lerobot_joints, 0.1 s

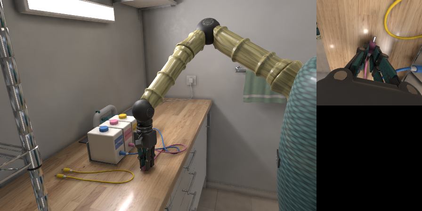R joints 124 24 43 113 -68 -52 -14, 659 -60 24, 0 0 -100, 99 -13 0, 14. Torso joints 653. Base. Camera 276 606 502, 41 -87 -29, -91 -42 -5
{"j1.pos": 124.1, "j2.pos": 23.9, "j3.pos": 43.2, "j4.pos": 113.5, "j5.pos": -68.2, "j6.pos": -51.9, "j7.pos": -13.9, "grip.pos": 13, "t1.pos": 652.6, "forward.pos": 0.0, "left.pos": 0.0, "turn_left.pos": 0.0}

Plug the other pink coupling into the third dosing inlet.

{"j1.pos": 126.7, "j2.pos": 25.3, "j3.pos": 44.6, "j4.pos": 113.3, "j5.pos": -65.2, "j6.pos": -54.8, "j7.pos": -14.7, "grip.pos": 0, "t1.pos": 651.8, "forward.pos": 0.0, "left.pos": 0.0, "turn_left.pos": 0.0}
